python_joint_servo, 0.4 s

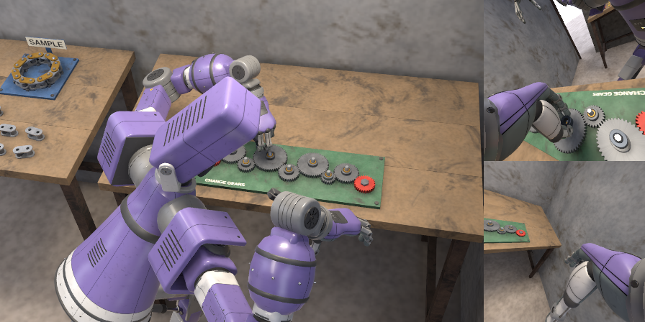R joints 83 103 9 118 111 -102 30, 320 -364 307, 0 0 -100, 100 0 0, 96, tips 15 -12 123, 21 106 124, 4 106 125, -13 107 122. L joints 97 60 -46 117 111 -85 -37, 423 164 82, -1 0 -100, 3 100 0, 17, tips 15 -31 124, 24 -62 125, 7 -62 125, -11 -43 55. Torso joints 297. Base. Camera -134 -956 1390, 27 61 -74, 88 -47 -6
right.servo_j([1.455, 1.792, 0.151, 2.065, 1.938, -1.773, 0.525])
right.gripper.move(0.096)
right.move_thumb(0.015, -0.012, 0.123)
right.move_index(0.021, 0.106, 0.124)
right.move_middle(0.004, 0.106, 0.125)
right.move_ring(-0.013, 0.107, 0.122)
left.servo_j([1.698, 1.054, -0.797, 2.034, 1.930, -1.477, -0.654])
left.gripper.move(0.017)
left.move_thumb(0.015, -0.031, 0.124)
left.move_index(0.024, -0.062, 0.125)
left.move_middle(0.007, -0.062, 0.125)
left.move_ring(-0.011, -0.043, 0.055)
torso.move(0.297)
base.move(0.000, 0.000, 0.000)

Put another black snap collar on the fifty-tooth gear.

right.servo_j([1.456, 1.791, 0.150, 2.064, 1.938, -1.774, 0.525])
left.servo_j([1.717, 0.965, -0.831, 1.966, 1.865, -1.478, -0.639])
left.gripper.move(0.002)
left.move_thumb(0.015, -0.042, 0.121)
left.move_index(0.023, -0.057, 0.124)
left.move_middle(0.006, -0.055, 0.122)
